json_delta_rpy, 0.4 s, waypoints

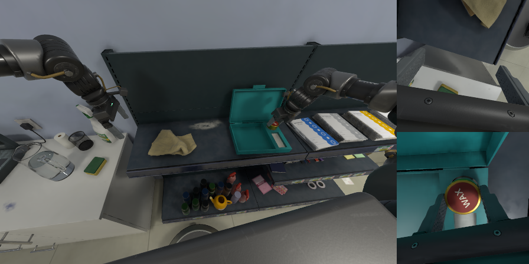R 541 -535 65, 26 1 -97, 1 -100 0, 51. L 579 211 173, 0 -17 -98, -100 2 0, 110. Base. Head -13 49. Camera 127 -17 577, 64 -14 -75, -22 -98 0

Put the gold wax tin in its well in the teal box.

{"right": {"position": {"x": -0.9, "y": 0.2, "z": -10.3}, "grip": 0.37}, "left": {"position": {"x": -0.2, "y": 0.3, "z": 0.0}}}
